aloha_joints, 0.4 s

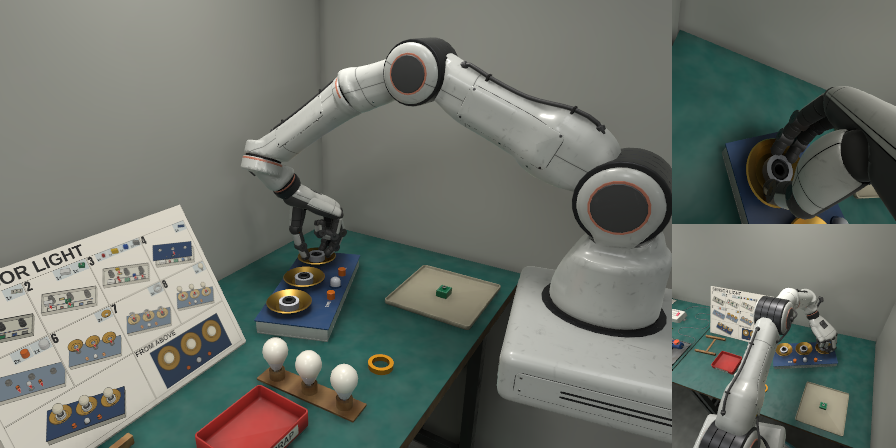R joints 10 58 66 -61 91 102, 675 -240 64, 0 1 -100, -58 -81 -1, 33, tips 22 38 177, 34 91 178, 8 92 178, -14 58 83, -30 58 76. Torso joints 576. Base. Camera 151 775 594, 39 -84 -37, -91 -41 -1
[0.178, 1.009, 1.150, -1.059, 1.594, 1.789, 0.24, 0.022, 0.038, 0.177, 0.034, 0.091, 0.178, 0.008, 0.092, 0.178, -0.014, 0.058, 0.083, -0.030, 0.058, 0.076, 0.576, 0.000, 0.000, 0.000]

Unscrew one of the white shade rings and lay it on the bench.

[0.190, 0.765, 1.615, -1.189, 0.909, 1.723, 0.13, 0.022, 0.058, 0.172, 0.033, 0.084, 0.176, 0.008, 0.083, 0.174, -0.015, 0.059, 0.081, -0.030, 0.058, 0.073, 0.576, 0.000, 0.000, 0.000]
